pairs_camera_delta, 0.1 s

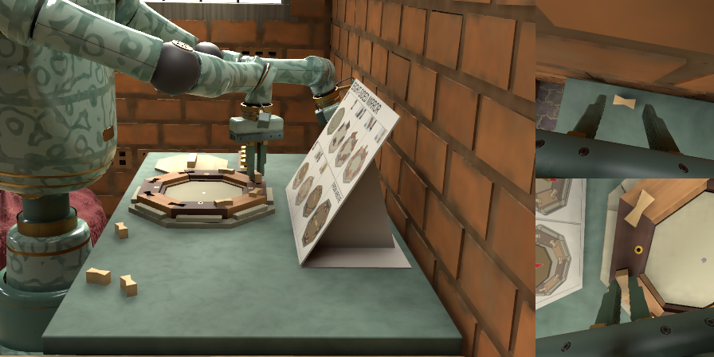R -27 -17 1420, -2 96 29, -91 10 -40, 13. L 210 -94 1689, 41 85 33, -1 36 -93, 52. Base. Camera 1284, 2 -96 -29

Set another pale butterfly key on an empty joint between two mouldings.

R: position x=+0 y=+6 z=+2 rotation rx=+0.0 ry=+0.0 rz=+0.0 grip=-13 | L: position x=+0 y=+0 z=+0 | base forward=+0 left=+0 turn_left=+0.0
